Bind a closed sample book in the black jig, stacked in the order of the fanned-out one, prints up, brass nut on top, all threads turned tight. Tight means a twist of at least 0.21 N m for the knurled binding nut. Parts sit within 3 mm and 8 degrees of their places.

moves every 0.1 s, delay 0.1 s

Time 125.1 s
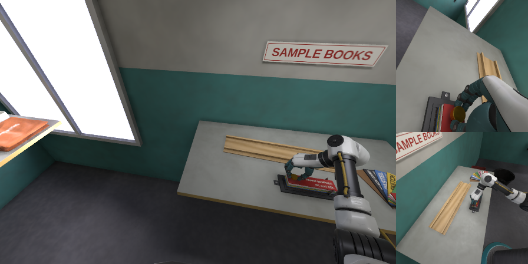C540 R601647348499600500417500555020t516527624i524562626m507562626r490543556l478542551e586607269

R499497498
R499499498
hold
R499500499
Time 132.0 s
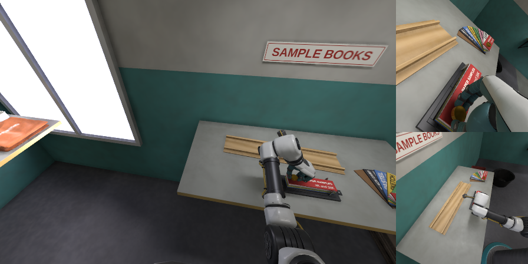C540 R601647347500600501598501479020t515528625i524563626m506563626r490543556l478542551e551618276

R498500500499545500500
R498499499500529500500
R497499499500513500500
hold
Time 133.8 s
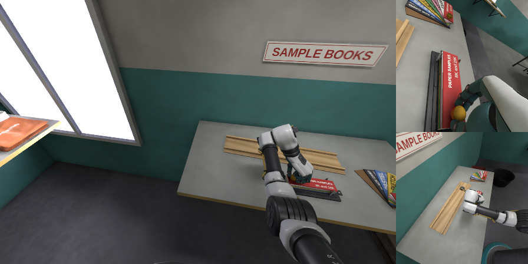C540 R601647347500600500578500438021t516528625i524564626m506563626r490543556l478542551e553605288

R498500499500446500500t500494500i500506499m500506500r500499502l500499501
R499498499500444500500t499497499i500505499m500506499r500498504l501497503
R500497498500444499500t499499500m501503500r500499503l501498505
R500497498500444499500t500501500i500500499r500499506
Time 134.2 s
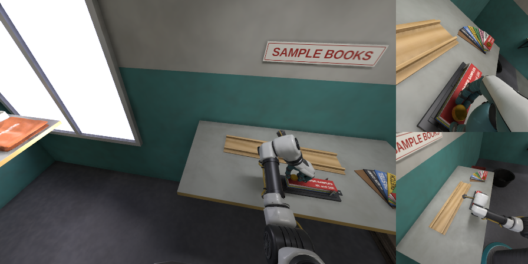C540 R601648347499600500600501499032t516523625i524570625m506569626r490542558l478540552e551620273

R499498498500444500500t500501500i500499500m500499500r500499505l500500502
R500498499500443500500m500499500r500499505l500501503
R500498499500443500500r500500502
R500498500500443500500r500500502l500500503
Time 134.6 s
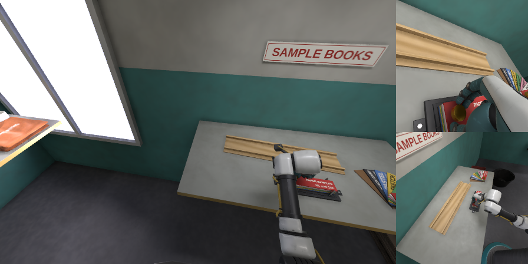C540 R601648347500600499573500569031t515524624i524570625m506570625r490540564l478539556e559627259

R499498500500444500500
R499499499500444501500
R499498499500444501500
R500498500500444501500
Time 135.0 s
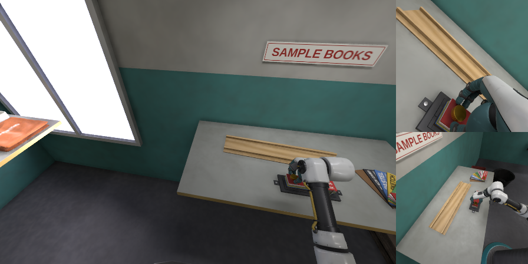C540 R601648347501600499504501600030t515524624i524569625m506570625r490540566l478539559e577623251

R500498500499444501500
R500498500499444501500
R499497500500447501500
R499497500500450501500
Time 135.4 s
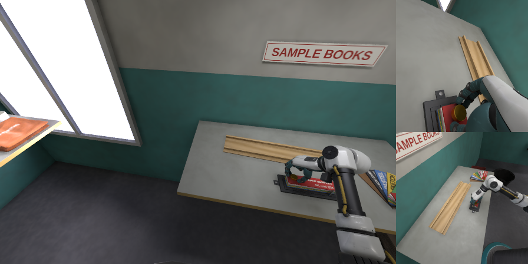C540 R601648347501600499434501575030t515524624i524569625m506570625r490540566l478539559e586612261

R499498499500456500500
R499497499500463500500
R498497498500470500500
R498497498500481500500
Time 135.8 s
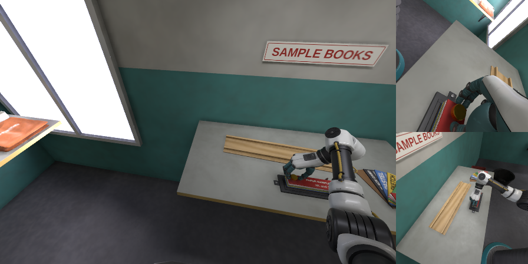C541 R601648347500600500403500523030t515524624i524569625m506570625r490540566l478539559e583599279

hold
hold
hold
hold
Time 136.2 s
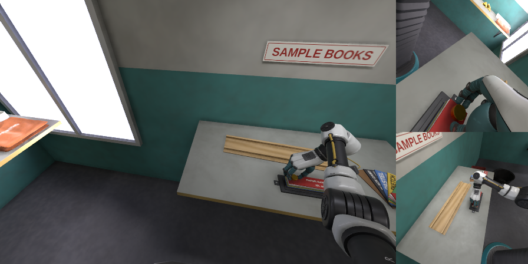C541 R601647347499600500400499506030t515524624i524569625m506570625r490540566l478539559e581592285

R498498499
hold
R497497498
hold
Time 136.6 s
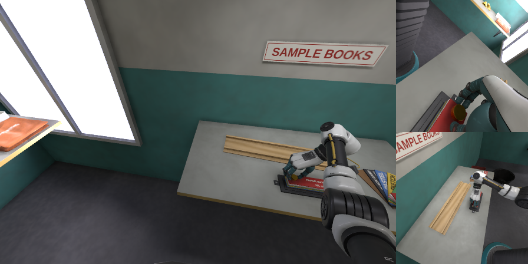C541 R601647348500600500400500507030t515524624i524569625m506570625r490540566l478539559e581592285

hold
hold
Rt500505500i500496500m500495500
hold
R498498499t500505500i500496500m500494500
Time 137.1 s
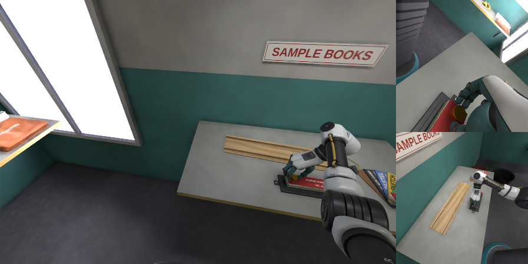C540 R601647347500600500400500507029t515525624i524569625m506569626r490540566l478539559e581593285

Rt499500500i500496500
Rt500505499i500498500m500498499
Rt501511497i499497499m500496498r500500497l501500498
R499498498500502499500t501516495i499495498m500494497
R499498499500512499500t501515496r500500497l501501497
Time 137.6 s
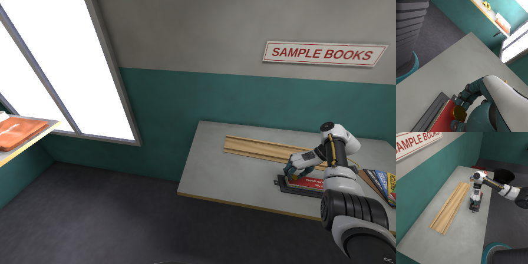C540 R601647347500600500400500507022t515527624i524565625m506564625r490540566l478539559e581593285

R499498499500524500500i499494498m499493497r500500497
R499498498500535500500r500500497l501500498
R499498498501542500500r500500497l500500498
R498498498501547500500m500493498r500500497l500500498
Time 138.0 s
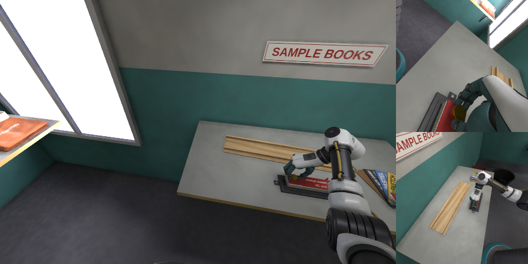C541 R601647347501600499406501534020t515529624i524565625m506564625r490540562l479540556e584602275

R498497498501552500500
R498497499501555500500r500501497l500501498
R498498499501556500500
R498498500501557500500
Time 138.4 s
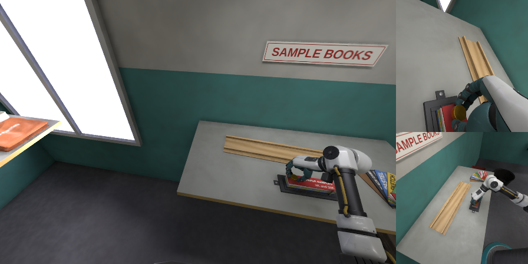C540 R601647347501600499449501586020t514529624i524565625m506564625r490540559l479540553e585615256

R498497500501558500500t503514496r499501499l500501498
R498497500500559500500
R498497500500560499500
R498497500500560499500r500501499
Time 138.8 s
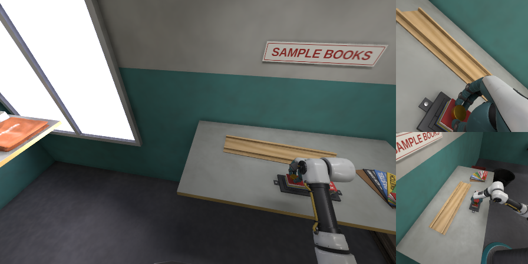C540 R601647347499600500525500597020t514529624i524565625m506564626r490541557l478542551e573625252

R498497500500560499500
R498497500499560499500
R498497500499560499500
R498497500499560499500
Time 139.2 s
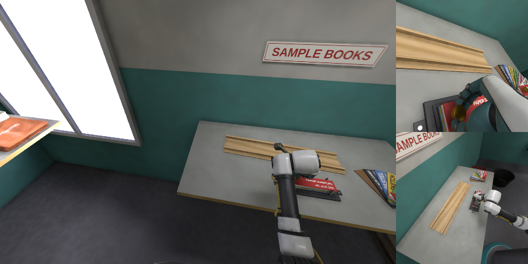C540 R601647347499600501588500548020t515529624i524565625m506564626r490542556l478542551e555626263

R498497500500560500500
R498497500499560500500
R498497500499554500500
R498497499499545500500
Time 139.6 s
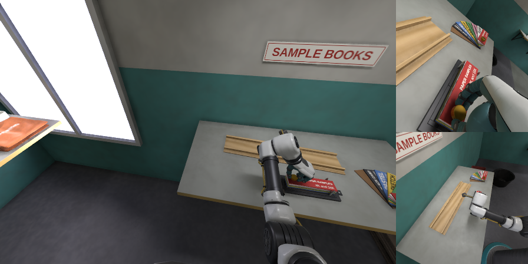C540 R601648347499600501595501469020t515529624i524565625m506564625r490542556l478542551e551615279

R498496499499529500500
hold
hold
hold
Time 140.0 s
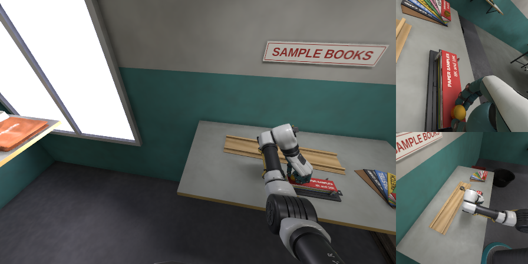C541 R601647347500600500574500432020t515529624i524565625m506564625r490542556l478542551e553603289

hold
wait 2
R499496499
hold
hold
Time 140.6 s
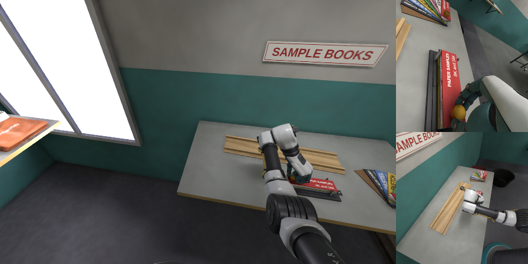C541 R601647347500600500574500432020t516529624i524565625m506564626r490542556l478542551e553603289

hold
R499497499500496499500t501510498i499494499m500494498r500501500
R499497499500488499500t500504499i500498500m500498499
R498498499500471500500t500499500i500501500m500501500r500499500
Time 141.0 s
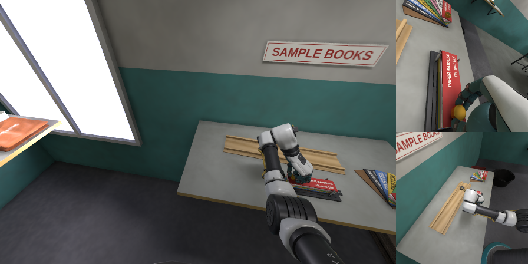C541 R601647347500600500576500435020t516529624i524565625m506564626r490543556l478542551e553604289

R499498499500455500500t499497500i500503500m500503500r500499500
R499498498500447500500t499497500i500503500m500504500
R499498498500444500500
R499498498500443500500m500503500r500500501l500500501
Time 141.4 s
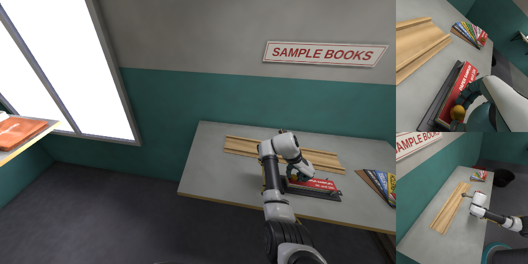C540 R601647347500600500599500489027t516526624i524569625m506568626r490542556l478542551e551616278

R500498499500444500500t500499500i500499500r500500503l500498504
R500498499500444500500i500500499r500499504l501497504
R500498499500444500500t500499500i499500500r500499507l500499504
R499498499500443500500i500501500l500500502
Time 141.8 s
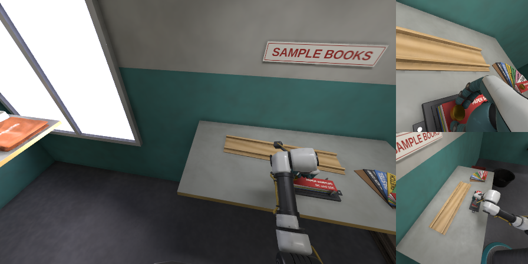C540 R601647347500600500579501562029t515525624i524568625m506570626r490541560l478539554e556626262

R499498499500444500500r500499504l500500502
R499499500500444500500r500500502
R499499500500444501500r500500502l500500502
R500499500500444501500l500500502
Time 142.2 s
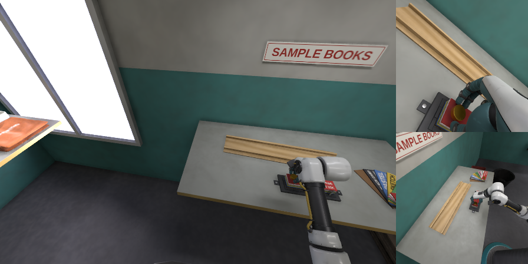C540 R601647347501600499513500599030t515525624i524569625m506570626r490540565l478539557e573625252

R500498499500444501500
R500498499499444501500l501500501
R500497500499444501500l501500501
R499497500499447501500
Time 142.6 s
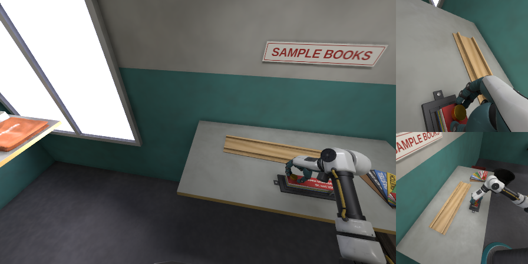C540 R601647347501600499440501580030t515525624i524569625m506570626r490541566l478540558e585615256

R499498500500450501500
R498498500500455501500
R499497499500461500500
R498497498500470500500
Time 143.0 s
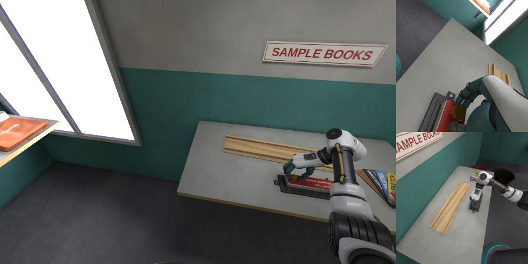C540 R601647348500600500404500528030t515525624i524569625m506570626r490541566l479539559e584602275

R498497498500482500500
hold
hold
hold
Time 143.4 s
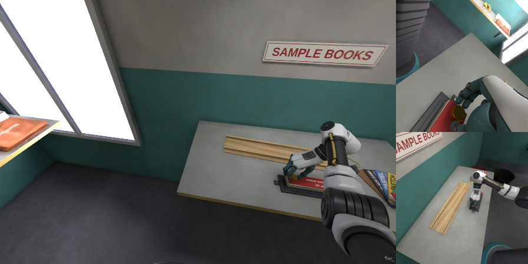C541 R601647347499600500400499506030t515525624i524569625m506570626r490541566l479539559e581591285

hold
hold
R498499498
hold
hold
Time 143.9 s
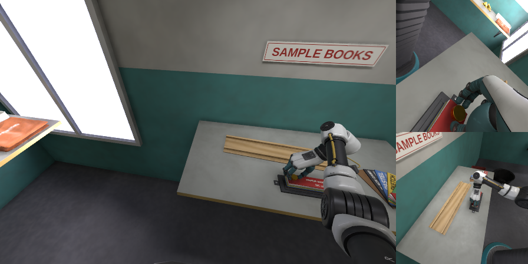C541 R601647347500600500400500506030t515525624i524569625m506570626r490541566l479539559e581592285

R499498498
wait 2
Rt500502500i500498500m500497499
Rt500504500i500495500m500494499
Rt500504500
Rt499504500i500495500m500496500
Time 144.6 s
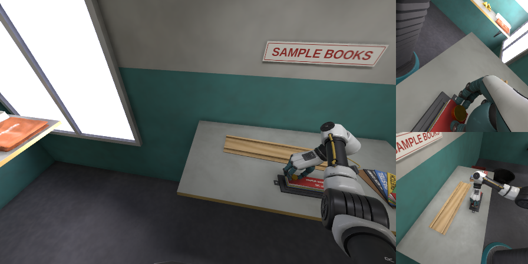C540 R601647347500600500400500506026t515526624i524567625m506567625r490541566l479539559e581592285

Rt500501500i500499500m500499500
Rt500506498i499498499m500498499r500500499
Rt501511497i499495498m500495498r500500497l500500497
Rt501514496i499494498m500494497
Rt501512497m500494498r500500497
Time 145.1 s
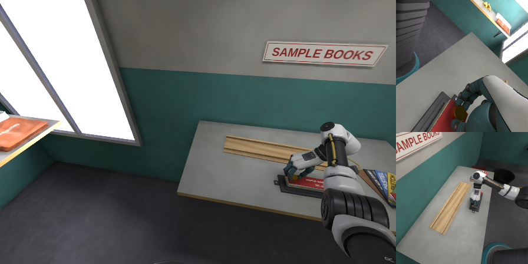C540 R601647347500600500400500506021t515529624i524565625m506565625r490541564l479540558e581592285

R498498499500509499500t501508498i499496499m500495499r500500497l501501498
R499498499500521499500l501501498
R499498498501532500500r500500497l501501498
R499498498501540500500t500510498i499495499m500495498r500500497l500500498
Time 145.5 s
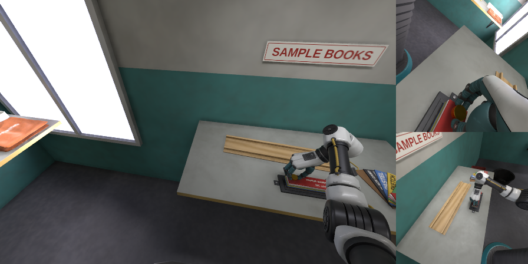C541 R601647347501600499403501524021t516529624i523565625m506565625r490540561l479540555e583597281

R499498498501545500500t501511497i499494498m500494497l500500498
R499498499500549500500t501513496i499493498m499493497r500501497l500500498
R499498499500553500500
R498497499501555500500t501511497i500495499m500494498l500501499
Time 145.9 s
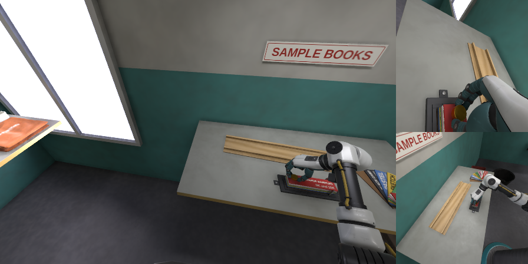C540 R601647347501600499435501576020t515529624i523564625m506565625r491541558l479541552e586611262

R497497499501557500500t501508498i500496499m500496498r499501499l500501499
R498497499501557500500t501509498i499495499m500495498
R498497500501559500500t502511497m500494498r499501499
R498498500501560500500t502513497i499494499m500493498r500501499
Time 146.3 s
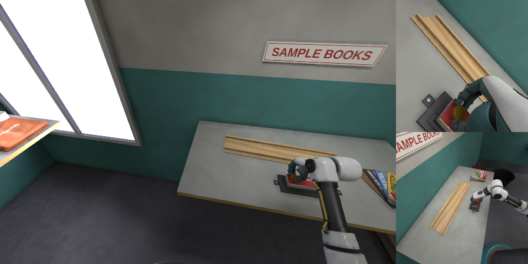C540 R601647347500600500507500600021t515529624i524564625m506565625r490542557l478542551e579622251

R498498500500560500500
R498498499499560500500i499493498m500492497
R498497499499559499500
R498498500499559499500
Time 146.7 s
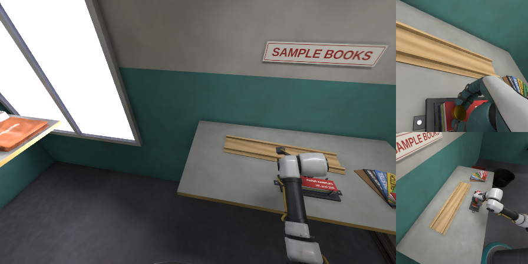C540 R601647347499600501578500563020t515529624i524564625m507565625r490543556l478542551e560627258

R498498500499559500500
R498498500499560500500
R498497500499560500500t503514496
R498497500499557500500t503512497i499494499m499493498
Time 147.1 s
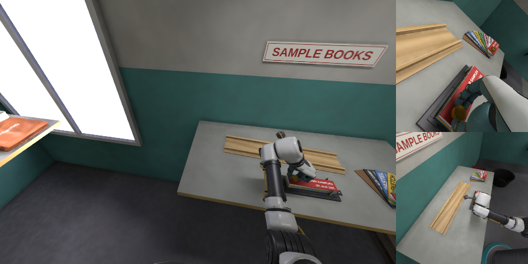C540 R601648347500600500599501488020t515529624i524564625m507565625r490543556l478542551e551620273

R498497499500550500500t503514496i499494498
R498497498500536499500m499493497
R498497498500518499500t502509498i499495499m500495498
hold
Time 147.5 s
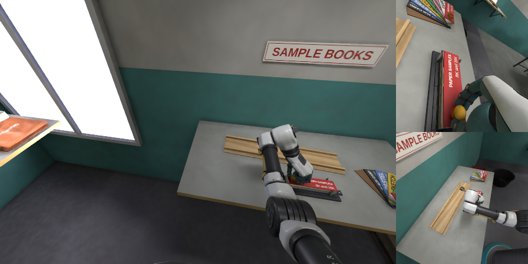C541 R601647347500600500575499434020t516529624i524564625m506565625r490543556l478542551e553605288

R499497499i499495499
hold
Rt500507498i499496499m500496499
R499497499500496500500t500503500i500499500m500499500
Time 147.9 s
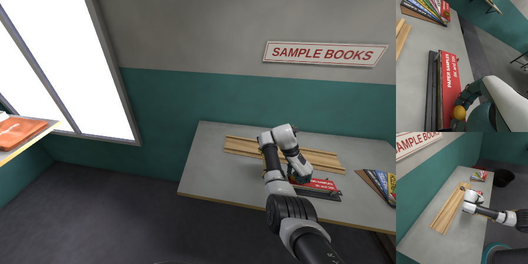C541 R601647347500600500574500432021t516529624i524564626m506565625r490543556l478542551e553604289

R499497499500488500500t500499500i500501500m500501500
R498498499500471500500t500497500i500503500m500503500
R499498498500455500500t500496500i500504500m500504500
R499499498500446500500
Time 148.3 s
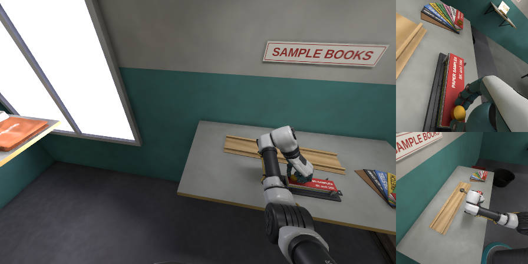C541 R601647347500600500589500453025t516527625i524567626m506567626r490543556l478542551e552608285

R499498498500444500500t500498500i500503500r500499501l500499501
R499498499500444500500t499499500r500497503l501498503
R500498499500443499500i500500499r500498506l500498505
R500498499500444499500t499500500l500499503
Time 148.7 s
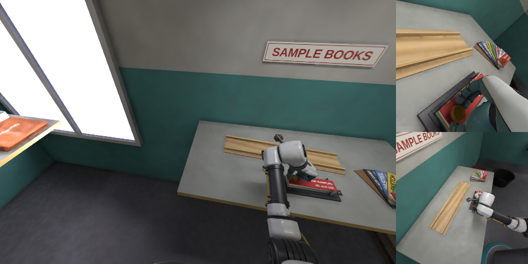C540 R601647347499600500596501528030t516524625i524570626m506569626r490540558l479540553e552622269

R499498499500443500500r500500503l500500502
R499498499500444500500r500500502l500500502
R499499499500443500500r500500502
R499499499500444500500r500500502
